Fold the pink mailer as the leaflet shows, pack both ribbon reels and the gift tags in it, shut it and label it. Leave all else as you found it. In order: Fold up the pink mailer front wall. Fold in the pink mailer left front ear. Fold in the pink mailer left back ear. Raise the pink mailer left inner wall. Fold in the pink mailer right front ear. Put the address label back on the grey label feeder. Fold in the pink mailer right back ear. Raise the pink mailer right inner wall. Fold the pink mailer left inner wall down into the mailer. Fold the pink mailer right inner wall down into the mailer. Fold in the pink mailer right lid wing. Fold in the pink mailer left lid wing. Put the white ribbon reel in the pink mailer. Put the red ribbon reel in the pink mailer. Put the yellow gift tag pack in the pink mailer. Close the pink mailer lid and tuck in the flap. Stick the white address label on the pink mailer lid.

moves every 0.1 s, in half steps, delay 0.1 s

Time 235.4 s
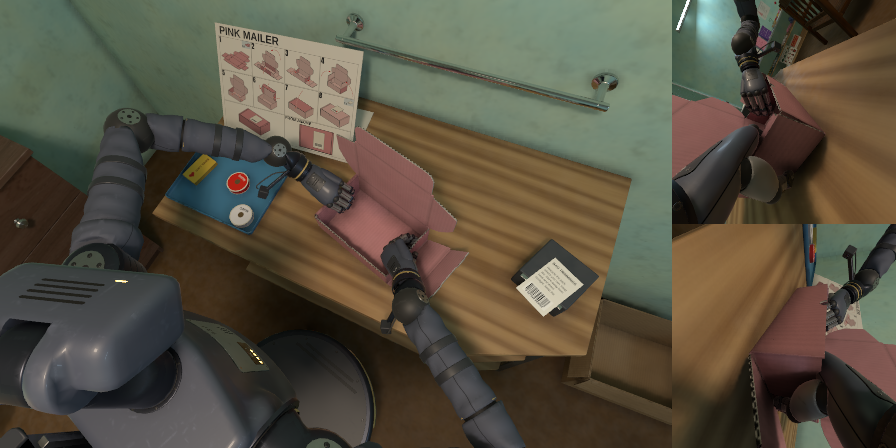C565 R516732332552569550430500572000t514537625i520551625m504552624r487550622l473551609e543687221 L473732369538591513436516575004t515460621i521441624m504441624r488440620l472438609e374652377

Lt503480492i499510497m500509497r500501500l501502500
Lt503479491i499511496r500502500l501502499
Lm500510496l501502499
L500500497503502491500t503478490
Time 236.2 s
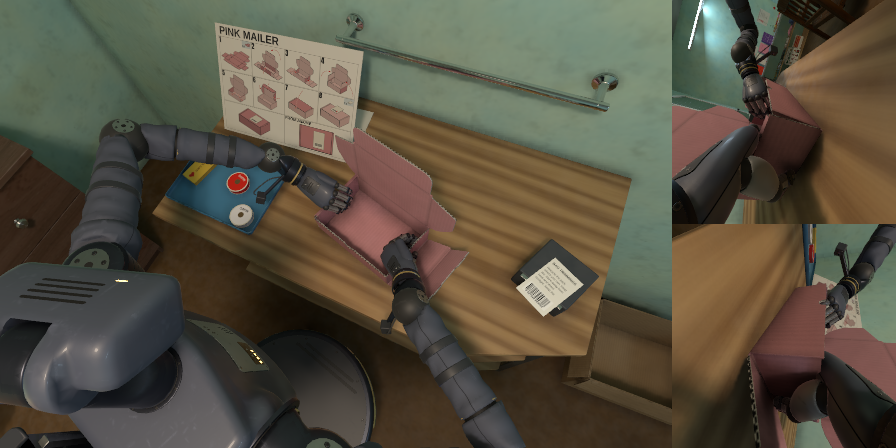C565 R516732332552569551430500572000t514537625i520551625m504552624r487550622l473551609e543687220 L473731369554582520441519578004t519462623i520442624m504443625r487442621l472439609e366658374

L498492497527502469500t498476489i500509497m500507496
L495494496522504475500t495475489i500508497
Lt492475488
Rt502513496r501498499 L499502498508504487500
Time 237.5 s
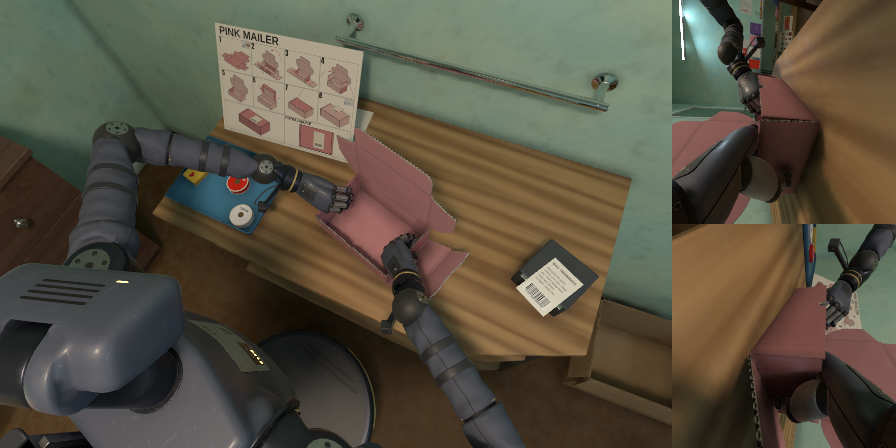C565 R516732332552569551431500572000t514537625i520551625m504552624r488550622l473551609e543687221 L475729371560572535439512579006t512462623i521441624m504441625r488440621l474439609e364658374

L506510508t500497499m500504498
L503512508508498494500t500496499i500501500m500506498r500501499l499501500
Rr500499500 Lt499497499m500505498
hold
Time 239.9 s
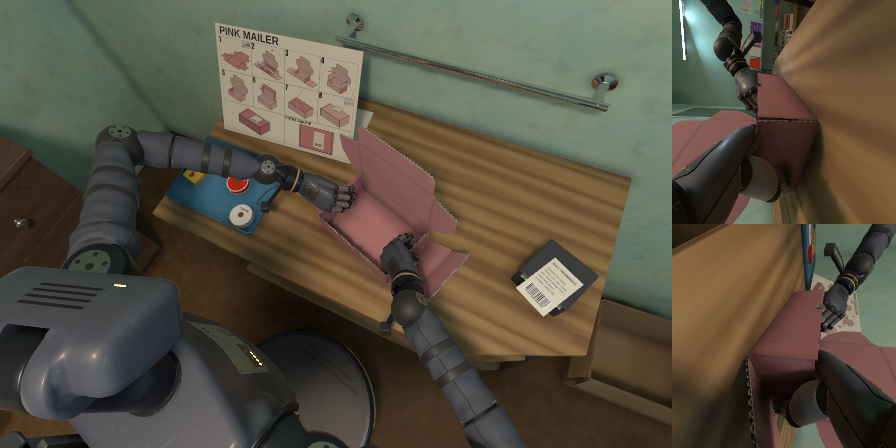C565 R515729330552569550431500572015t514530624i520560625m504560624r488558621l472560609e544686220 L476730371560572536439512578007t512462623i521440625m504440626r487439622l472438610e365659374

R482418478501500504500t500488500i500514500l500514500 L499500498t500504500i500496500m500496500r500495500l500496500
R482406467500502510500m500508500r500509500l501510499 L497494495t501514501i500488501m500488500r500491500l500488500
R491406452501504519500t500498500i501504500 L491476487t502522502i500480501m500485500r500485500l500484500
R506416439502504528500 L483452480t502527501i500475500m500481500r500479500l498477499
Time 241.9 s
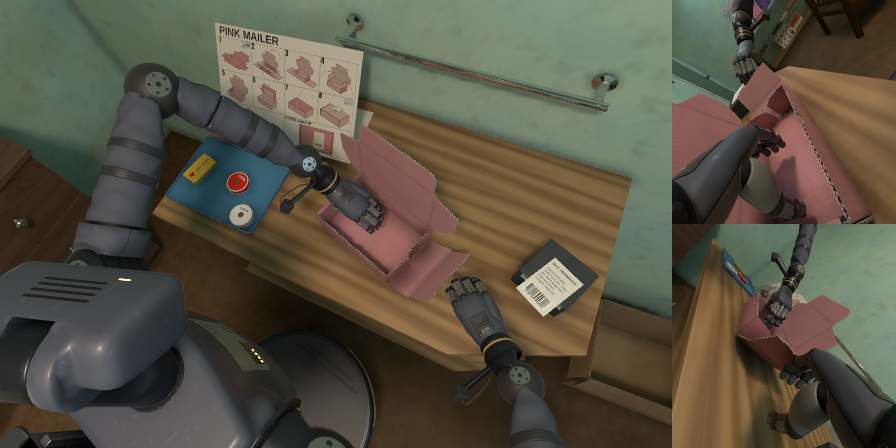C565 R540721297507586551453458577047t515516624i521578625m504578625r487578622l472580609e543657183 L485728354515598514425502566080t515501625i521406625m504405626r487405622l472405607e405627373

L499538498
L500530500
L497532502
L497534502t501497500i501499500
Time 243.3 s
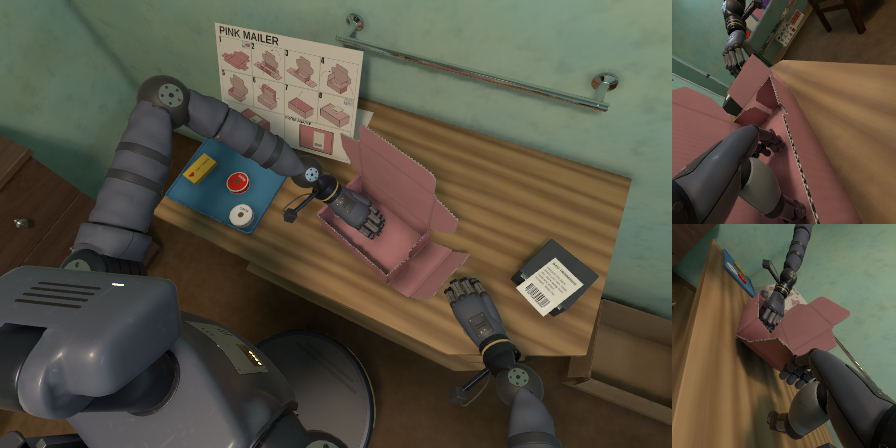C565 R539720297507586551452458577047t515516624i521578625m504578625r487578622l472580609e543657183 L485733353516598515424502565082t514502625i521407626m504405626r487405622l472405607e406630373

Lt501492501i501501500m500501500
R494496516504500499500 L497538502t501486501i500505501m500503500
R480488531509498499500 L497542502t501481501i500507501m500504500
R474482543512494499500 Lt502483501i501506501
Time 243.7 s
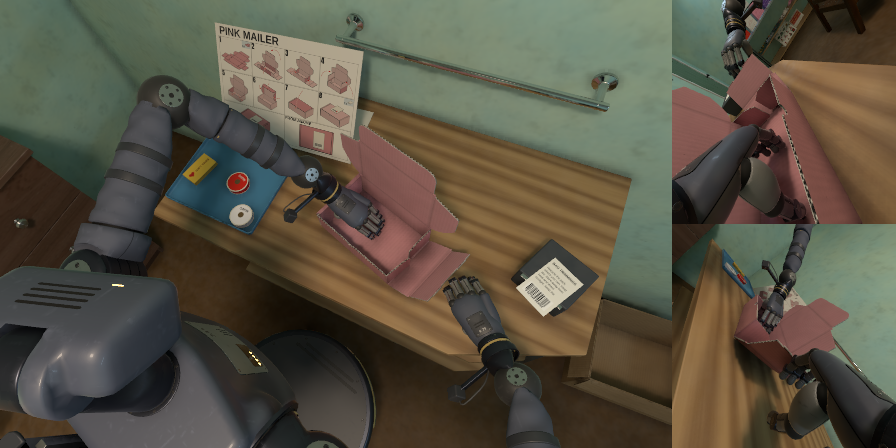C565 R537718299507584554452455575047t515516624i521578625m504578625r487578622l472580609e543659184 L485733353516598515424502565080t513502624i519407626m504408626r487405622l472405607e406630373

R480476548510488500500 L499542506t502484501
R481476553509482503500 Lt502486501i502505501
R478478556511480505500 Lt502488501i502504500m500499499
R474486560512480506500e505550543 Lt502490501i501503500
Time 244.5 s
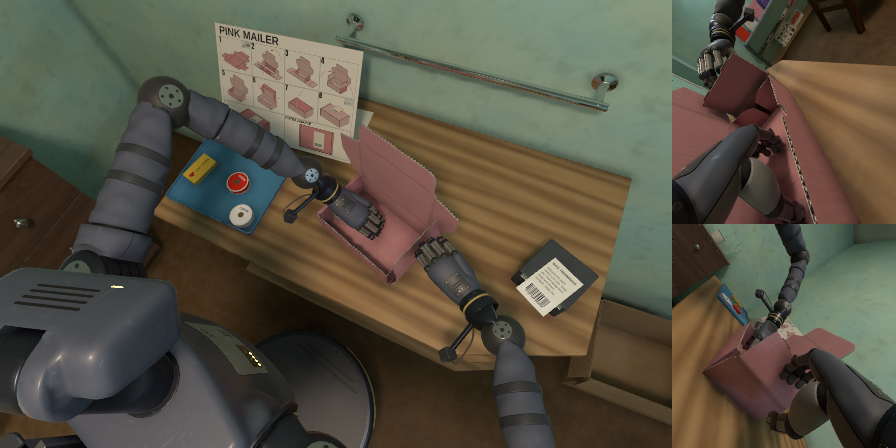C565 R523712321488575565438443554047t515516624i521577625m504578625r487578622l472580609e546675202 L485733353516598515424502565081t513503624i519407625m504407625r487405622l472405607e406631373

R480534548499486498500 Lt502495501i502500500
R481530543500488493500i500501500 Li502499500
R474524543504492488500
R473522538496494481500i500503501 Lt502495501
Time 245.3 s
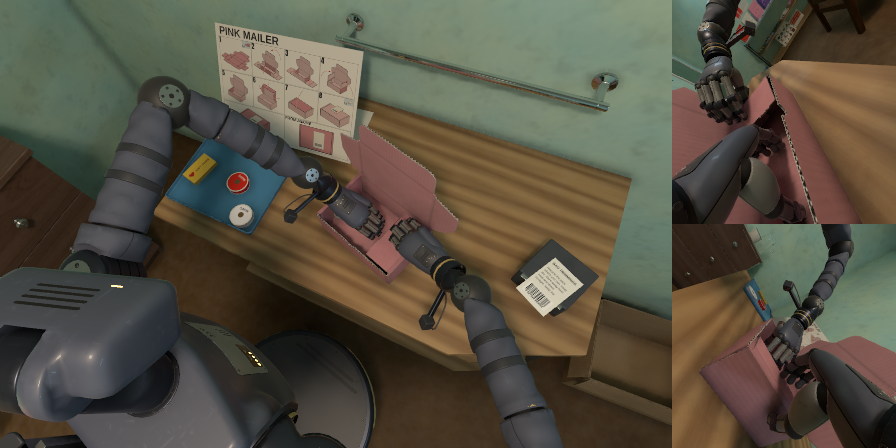C565 R514720333503583556423466554049t515515624i521580626m504578625r487578622l472580609e552667222 L485733353516598515424502565082t513504624i520407625m504406625r487405622l472405607e406631373

R500514510485512479500
R501514509487510482500t500502500i500498500e505468528
R501516509487510482500t500504500r500495500l500495500
R502522510485514479500t501508499i500497499m500498500
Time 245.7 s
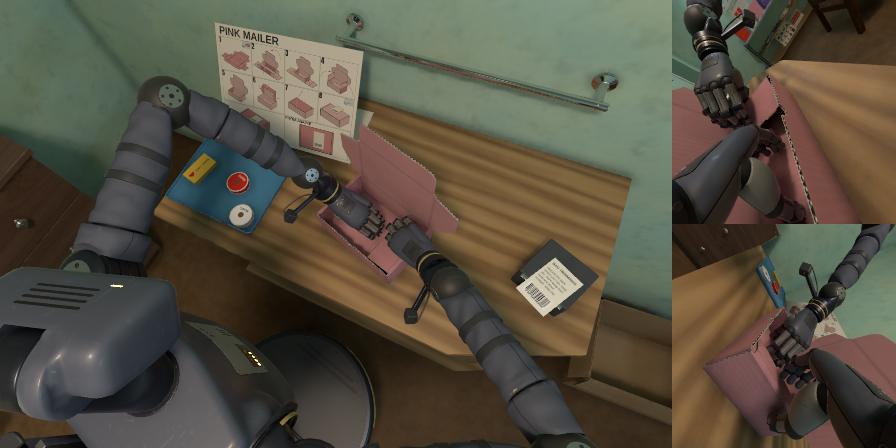C565 R514721334519586548424482563048t514515624i521579626m504578625r487577622l472579609e554659228 L485733353516598515424502565082t513504624i520407625m504406625r487405622l472405607e406630373

R503522515486518476500 Lt502496501
R504516512490514482500i500497500r500498500l500498500 Lt502495501
R504510509t501503500i500499500
Rt501502500 Lt502494501i501500501m500501500
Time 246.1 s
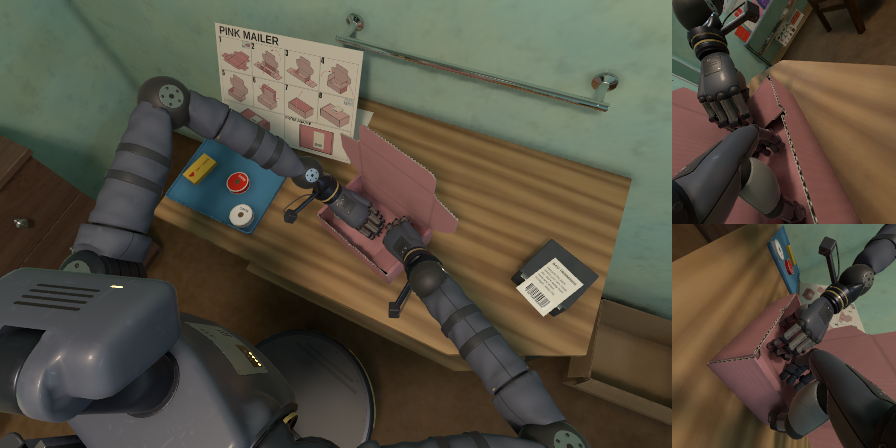C565 R514723334534585540429496570045t514517624i521577625m504576625r487573622l472575609e552664231 L485733353516598515424502565082t513504624i520407625m504406625r487405622l472405607e406631373

hold
Rt501504500
R505512507496500501500t501514498i500494499m500497499 Lt502493501
R503516505494502502500t501515498
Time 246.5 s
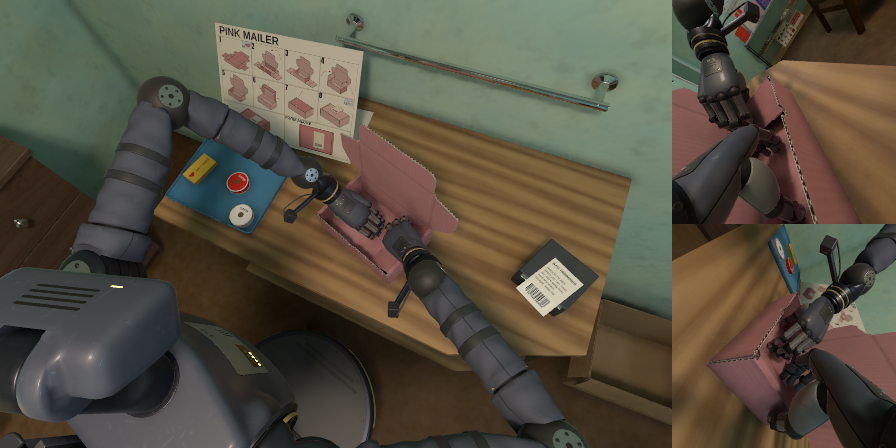C565 R514723334534586539429496570044t514517624i521576625m504576625r487573622l472575609e552664232 L485733353516598515424502565082t513503624i519407626m504407625r487405622l472405607e406631373

R502520503490504502500t502516498i500492500m500497500r500499500l500499500 Lt502492501i502501500
R498522501488504504500t503517497i500492499m500497500r500498500l500498500
R497528500485502503500t505517497i500492499m500497500r500498500l500498500 Lt502493501i502500500
R496532498485502503500t506519496i500492498m500496499r500497500l500497500 Lt502494501
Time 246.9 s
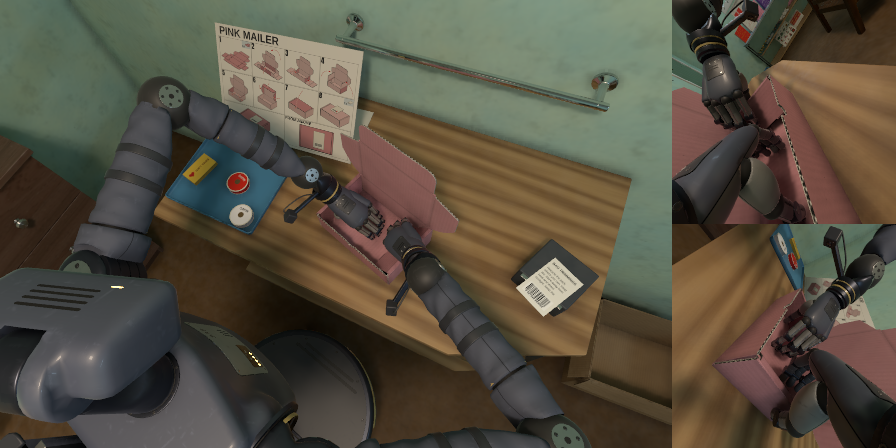C565 R515726333535588532431501572033t512523623i520570624m504572624r487571622l472573609e552664234 L485733353516598515424502565082t513504624i519408625m504407625r487405622l472405607e406631373

R495532496488502504500t506519496i500493499m500496499l500497500
R494532495489502505500t506519495i500494499m500496499r500497500l500497500 Lt502495501i502499501
R494530495489500508500t506520495i500494500m500497500 Lm500499500
R494526495491500509500t506520495i500494499m500497500r500497500l500497500
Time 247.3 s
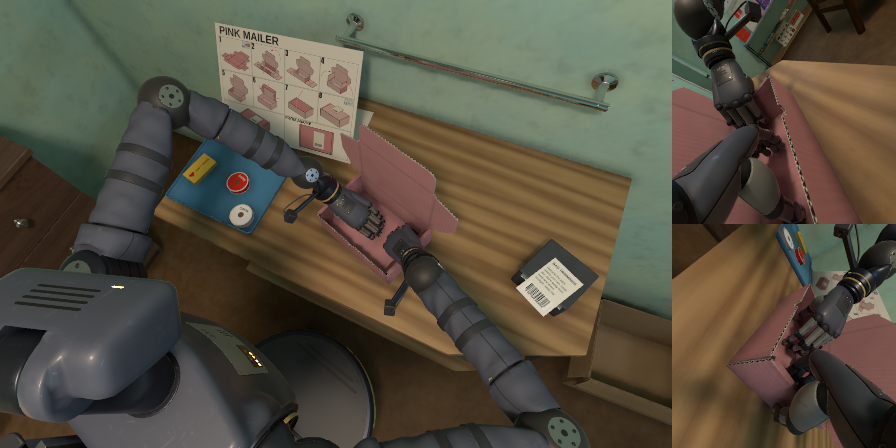C565 R514730331534591525432505574024t512528623i520566624m504567623r487568622l472570609e552664235 L485733353516598515424503565082t513504624i519408625m504407625r487405622l472405607e406631373

R495526493493500507500t507521494i500492498m500497500
R496526491496498505500t508522493i500489497m500496499r500497500l500497500
R498524490501494509500t506523493i501488497m500495499
R498522490506492515500t506523492
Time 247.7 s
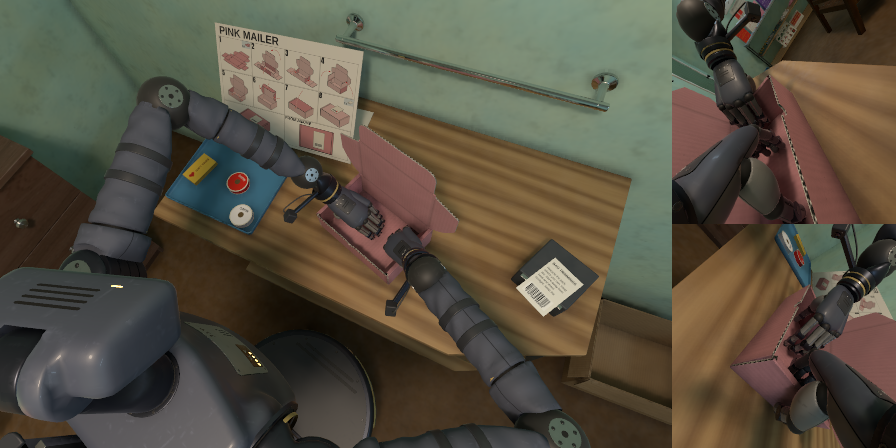C565 R514730330531592525432503573022t511529623i519567624m504566624r487565622l472567609e552664235 L485733353516598515424503565082t513504624i519408626m504406625r487405622l472405607e406631374

R500520490510490518500t507525492i501486497m500494499
R500518490511488519500t508525491i501485496m501493498r500495498l500499500
R499518491509490516500t508525491i500483495m501492497
R500516493506494513500
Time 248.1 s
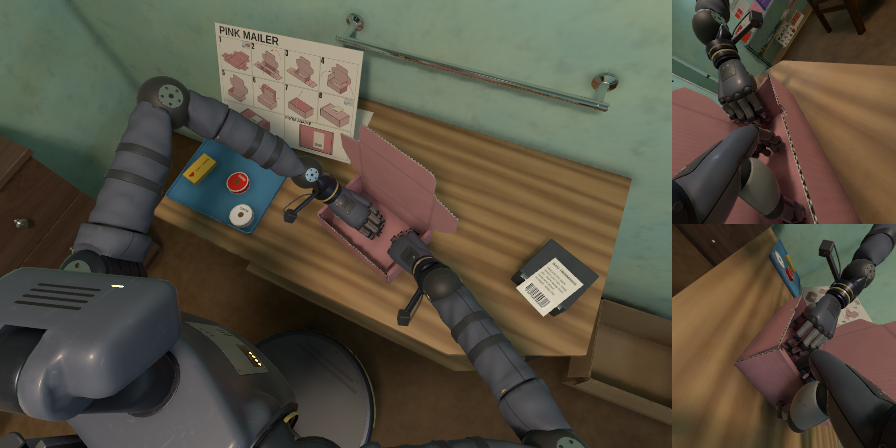C565 R515730329519591536428489568019t509533622i520568625m504567625r487564622l472565609e553663229 L485733353516598515424503565082t513504624i520408626m504406625r487405622l472405607e406631374

R498516494503496508500
R497514495500496507500
R495512496504494509500
R495512496510490515500t509521492i501485495m500492498r501496499l501497500
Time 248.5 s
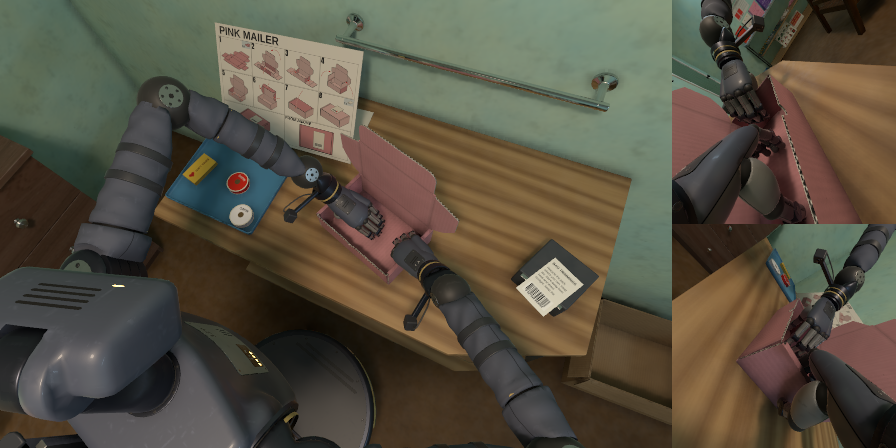C565 R515731328514590540427482565011t509537621i520563624m504563624r487562621l472565609e553662226 L485733353516598514424503565082t513504624i520408626m504406625r487405622l472405607e406631374

R497510495513490518500r501496499
R497510495513490518500i500488496r501496499l500498500 Lt502494501
R494508499t510521492i500491497r500498500l500498500
R494508499503496505500t510522491r500499500 Li501499500
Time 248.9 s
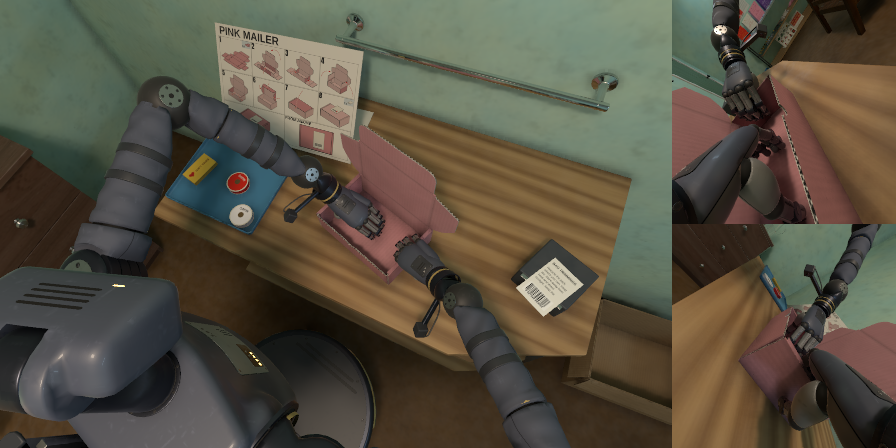C565 R515731328503588548426470560005t509538621i521558623m504559623r488560621l472563609e552668221 L485733353516598515424503565082t513504624i520408626m504406625r487405622l472405607e406631374

Rm500497499
Rr500498499
Lt502496501
hold
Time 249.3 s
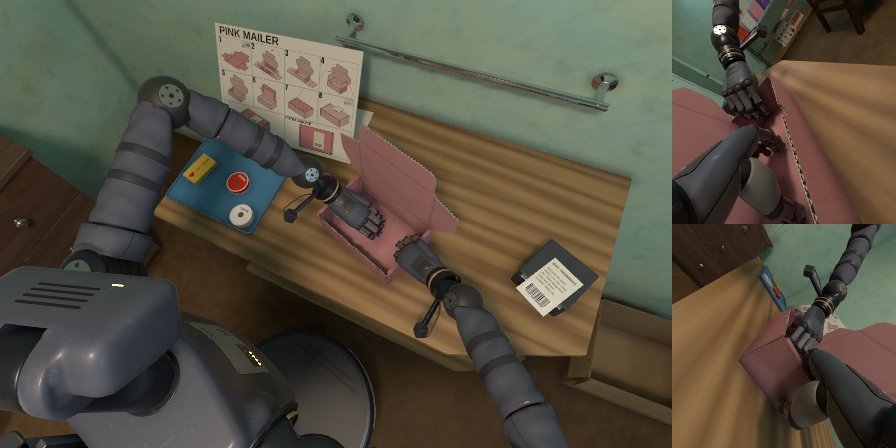C565 R515731328504587548426470560005t509538621i521558623m504559623r488559621l472563609e552668221 L485733353516598515424502565082t513503624i520407625m504406625r487405622l472405607e406631373

Rt510519493i499492498
R494508502500500497500t510513496i499495499m500499500r500499500
R495508503499502491500t509510498i499497499m501500500
R498508504498504487500t509507499i500499500m500501500 Lt502496501
R496508505498502487500t507504500i500499500r500499500 Li502499500
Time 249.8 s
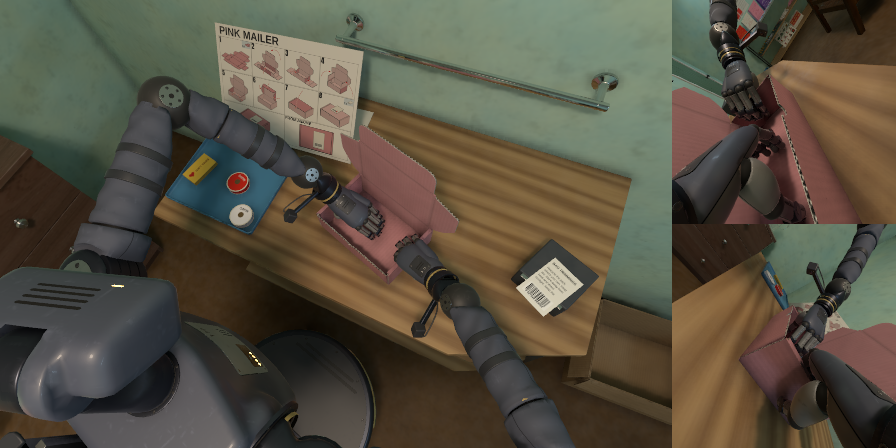C565 R515731328510588547425476562006t511538622i520559624m504560624r487560621l472563609e553661225 L485733353516598515424502565082t513504624i519407625m504406625r487405622l472405607e406631373

R497506507500504486500t505503500i500499500l501499500e500504503
R500506507500506486500t502502500i500499500m500500501
R505506511503506483500t502504499m500499501
R508504511512504479500t501504499l499500500
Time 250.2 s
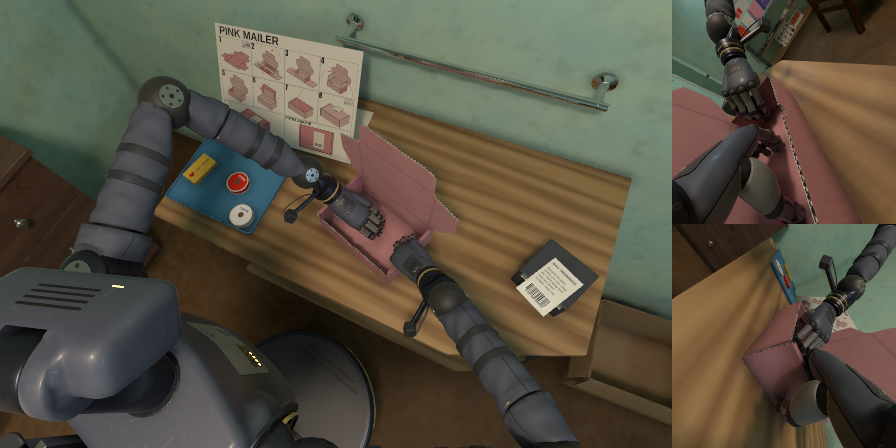C565 R515731328522586546425485564008t514537623i521559624m504560624r487560621l473562609e553665224 L485733353516598515424502565082t513504624i520408625m504406625r487405622l472405607e406631373

R511500512522502475500t500504499
R514502512524500476500
R514504512521500478500t497502499i500499500l500499500
R511506509514500485500t497501500
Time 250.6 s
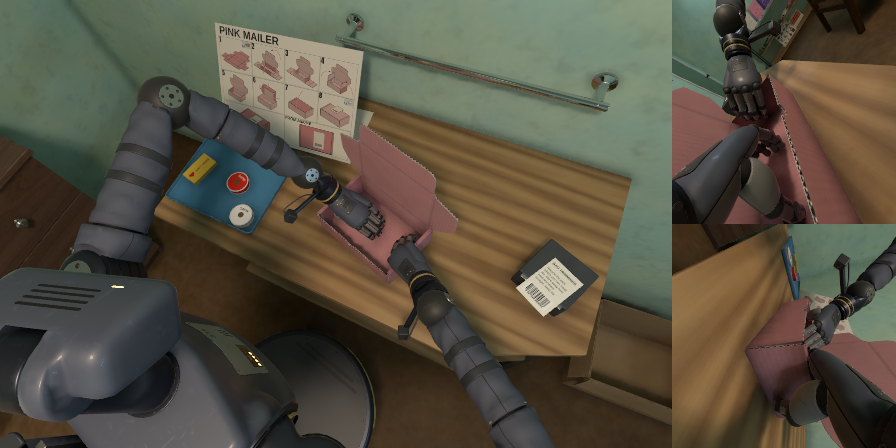C565 R517730329536574557424488563007t516537623i521559624m504560625r487560621l472562609e549675218 L485733353516598515424502565082t513504624i520407625m504406625r487405622l472405607e406631373

R509512506507500493500t497502499
Rt498503499
Rt499504499i500499500l500499500
Rt498504499
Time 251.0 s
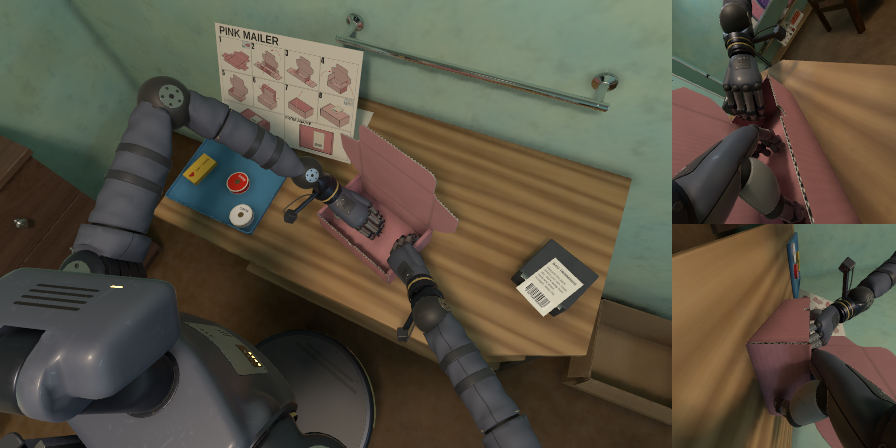C565 R517729330539569560423488563008t514537623i521559625m504559625r487560621l472561609e548677217 L485733353516598515424502565082t513504624i520407625m504406625r487405622l472405607e406631373

Rl501499500
R506518505t498507498i500498499m500498499
R506528505t498512496i500495499m500497499r500499500l501498499
R508538504t498513495i500495499m500497499
R508546504t504514495i500494498m500497499r500498500l499499500
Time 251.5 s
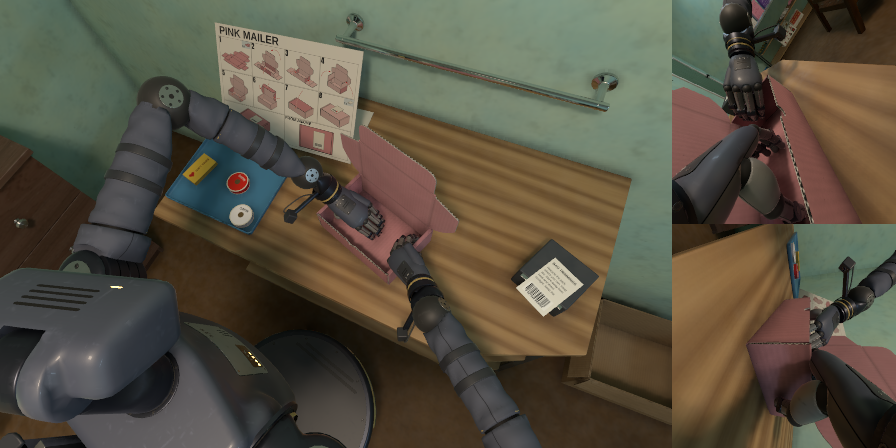C565 R517729330539569560423488563006t513537623i521558624m504558624r487559621l473560609e548677217 L485733353516598515424502565082t513504624i519407625m504406625r487405622l472405607e406631373

R508550504i500494498
R509550503
R509550503r500498499
Rl501498500
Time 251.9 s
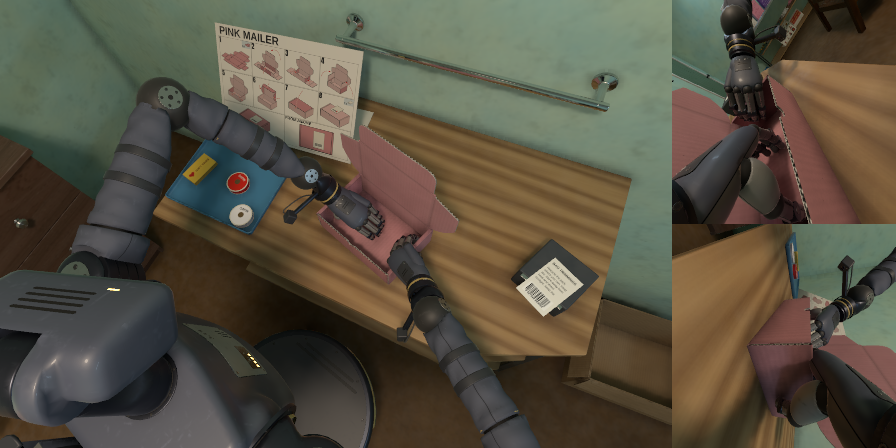C565 R517730330538570560424487563005t511537623i521556624m504558624r487558622l472560609e548677217 L485733353516597516424502565082t513504624i519407625m504406625r487405622l472405607e406631373

hold
hold
R507534503t504510498i500497499r500499500
R505522504t501502500i500499500m500499500r500499500l500500499
R505512504t500499500i500501500m500501500r500501500l500501500
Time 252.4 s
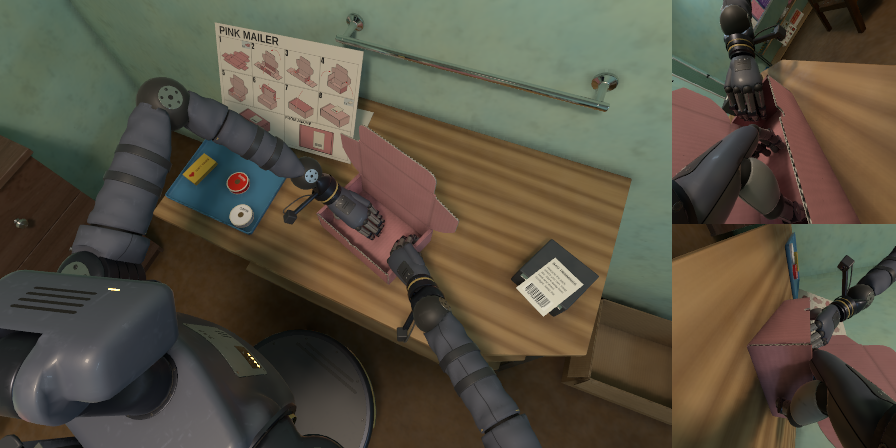C565 R517730330538571559424488564005t511537623i521557625m504558624r487558622l472560610e548677217 L485733353516598515424502565082t513504624i519407625m504406625r487405622l472405607e406631373

R505506504t500498500i500502500m500503500r500503500l500503500
R502500503t500497500i500503500m500504500r500504500l500504500
R500494500t500494500i500505500m500506500r500507500l500507500
R494478495t502486500i500514500m500513500r500512500l500513500
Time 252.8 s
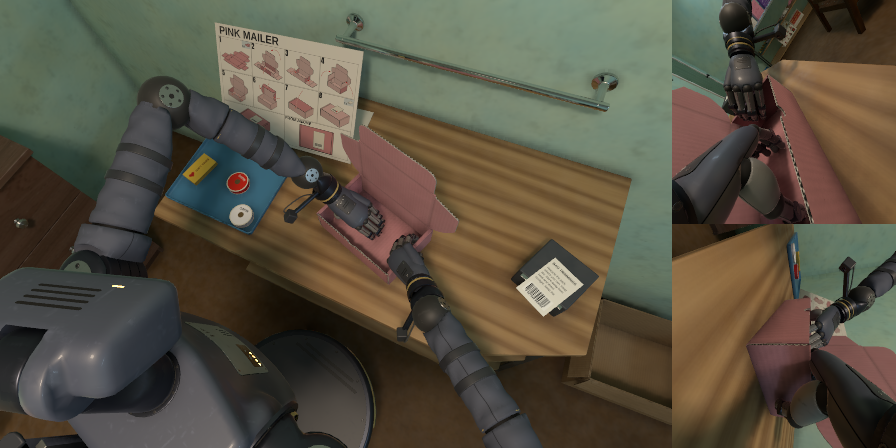C565 R517729330539570560423489563012t511534623i521560625m503561625r487562622l472563609e548677216 L485733353516598515424502565082t513504624i520407625m504406625r487405622l472405607e406630373

R488458489t503478501i500520501m500519501r501516500l499518501
R482436485t503481501i500519501r501513500l500517500
R484426484498504501500i500511500m500511500r500512500l501511499
R502444482496522512500
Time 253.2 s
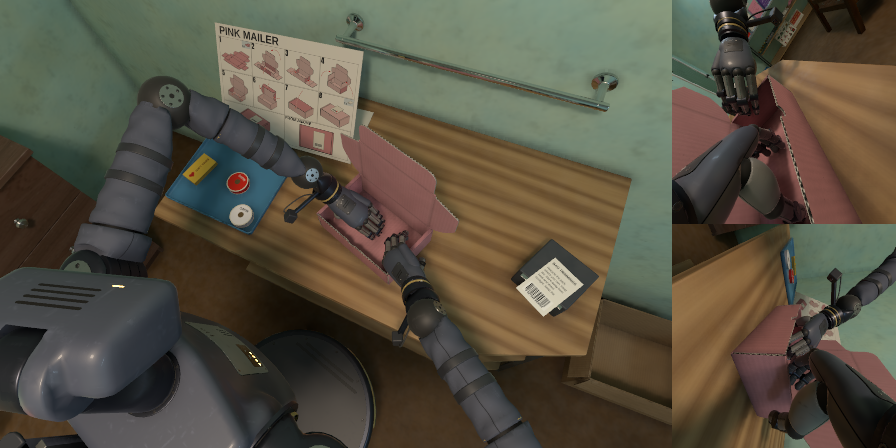C565 R513717326540568561423489563054t514512625i521582626m503580625r488579622l472584610e550672213 L485733353516598515424502565082t513504624i520407625m504406625r487405622l472405607e406630373

R520472479494540523500e496502476
R531488478495548531500t501499500i500501500e492508479
R531488481495550531500e494510485
R529486482493552529500e497510495
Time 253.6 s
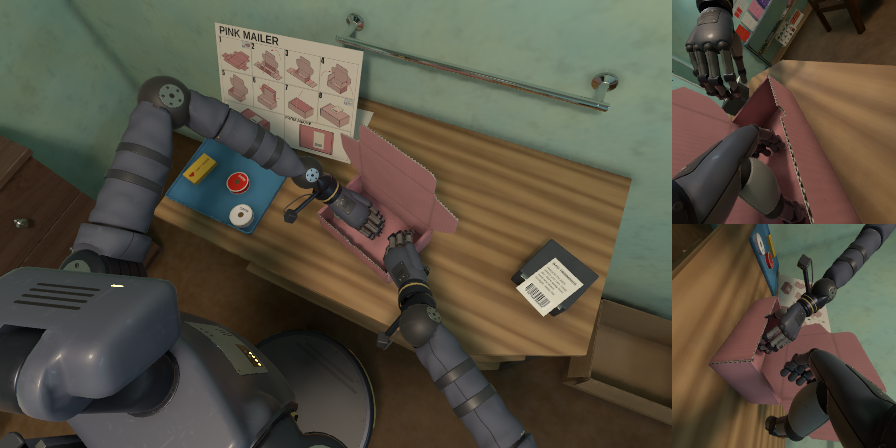C565 R517710320543577547447480582060t515509625i521584625m503584625r487585622l473587609e548673208 L485733353516598515424502565082t513504624i520407625m504406625r487405622l472405607e406631373

R530484484493552529500
R530484487496550529500
R530484487495550531500
R529482489493552529500
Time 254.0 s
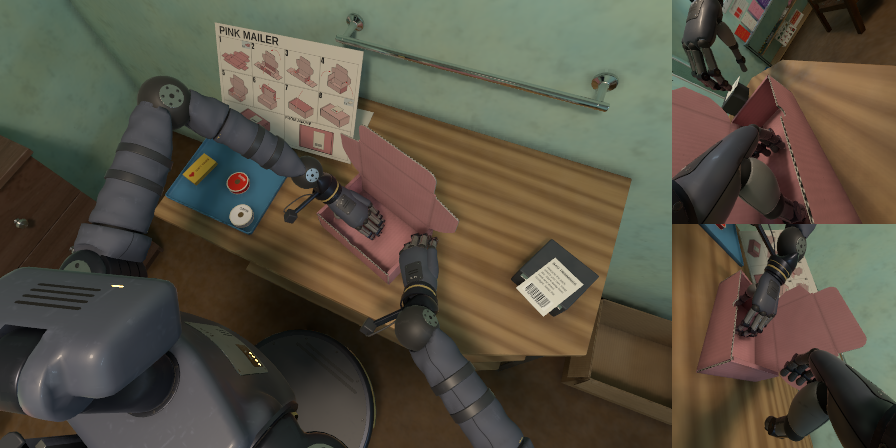C565 R521706315540587530481476595060t515509625i521584625m503584625r487585622l473587609e548674208 L485733353516598515424502565082t513504624i520407625m504406625r487405622l472405607e406630373

R529480492493552529500
R531482495493550529500
R535482498493550529500
R536482502493550529500
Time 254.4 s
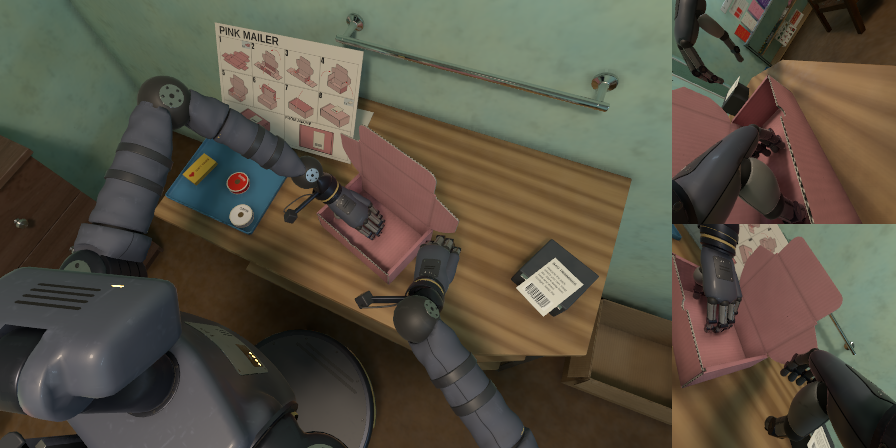C565 R527701311526596512527481594060t515509625i521584625m503584625r487585622l473587609e549675214 L485733353516598515424502565082t513504624i520407625m504406625r487405622l472405607e406630373

R536482509493550529500
R540484519493550529500e504496548
R541490530493548529500e503496554
R543502555495534521500
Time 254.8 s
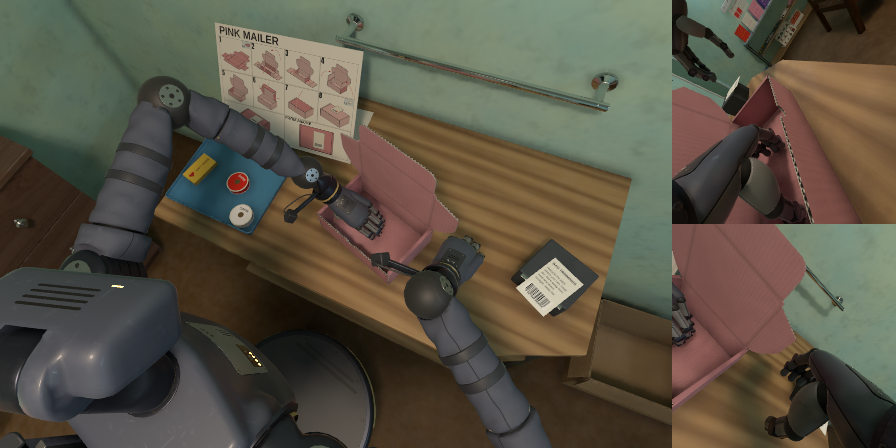C565 R534697311507600502563494578060t515509625i521584625m503584625r487585622l473587609e550675224 L485733353516598515424502565082t513504624i520407625m504406625r487405622l472405607e406630373

R539510577497516509500
R506512579498506501500
R474512567
R473508541
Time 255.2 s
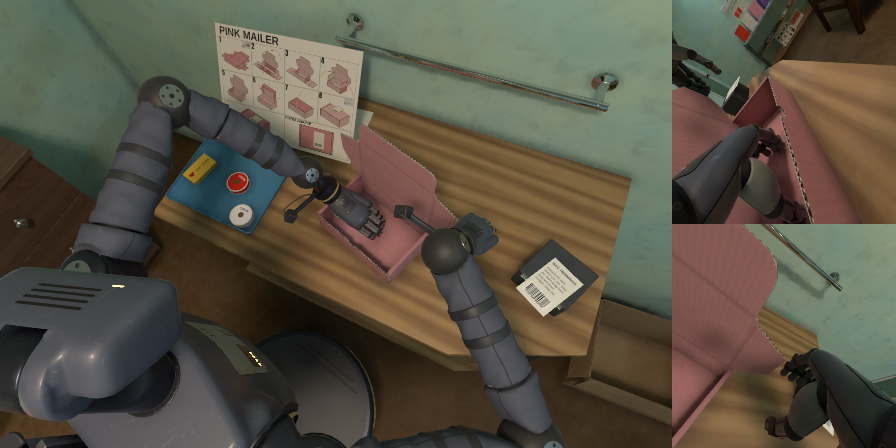C565 R536698325500600500572500569060t515509625i521584625m503584625r487585622l473587609e547677239 L485733353516598515424502565082t513504624i520407625m504406625r487405622l472405607e406630373

R493506517
hold
hold
hold
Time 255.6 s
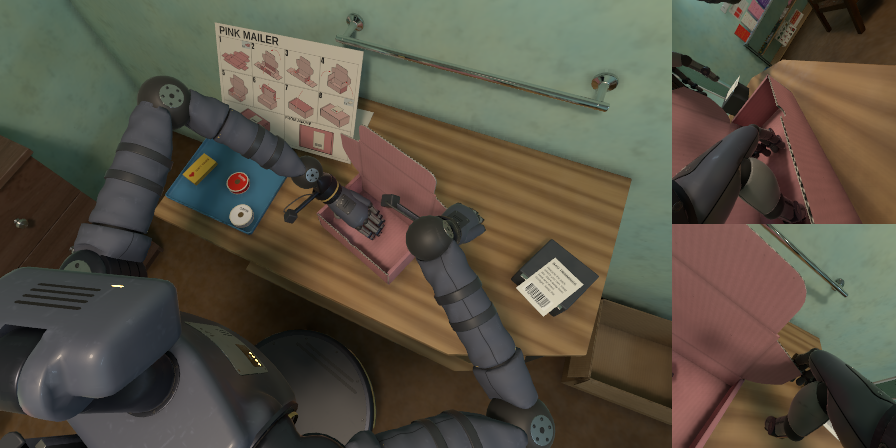C565 R534698327501600500572499569060t515509625i521584625m503584625r487585622l473587609e547677241 L485733353516598515424502565082t513504624i520407625m504406625r487405622l472405607e406631373

R503506508
R494514499
R478528486498498501500
R465532478
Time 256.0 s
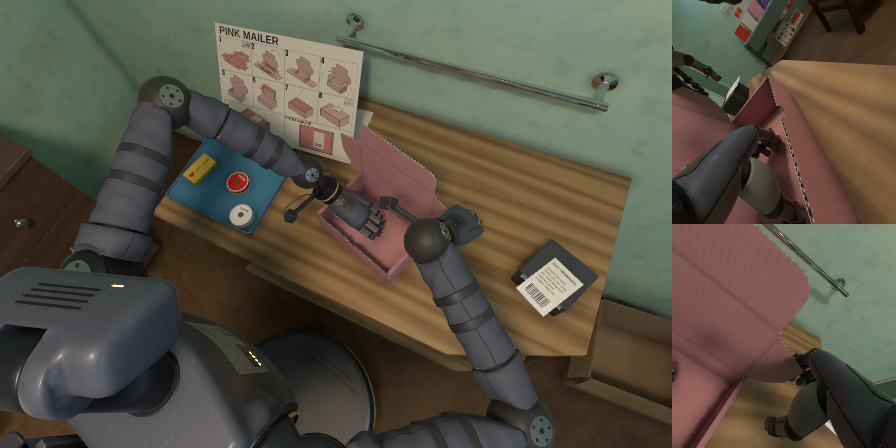C565 R531700326501600500572500570061t515509625i521585625m503584625r487585622l473587609e546679239 L485733353516598515424502565082t513504624i520407625m504406625r487405622l472405607e406630373

R461522479
R457518484503500498500
R452518490509498491500i500497500
R448518499514498485500i500496500e489518508
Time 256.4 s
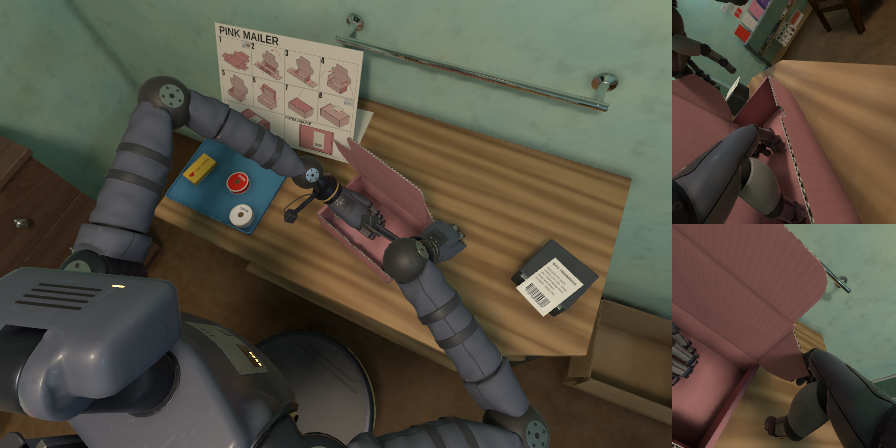C565 R523703321503600503572496570062t515509625i520587625m503584625r487585622l473587609e545681238 L485733353516598515424502565082t513504624i520407625m504406625r487405622l472405607e406631373

R451514514517498483500i501496500e485518520
R455510529518500480500e482520534
R460508540521500478500e478520542
R468508552523498477500
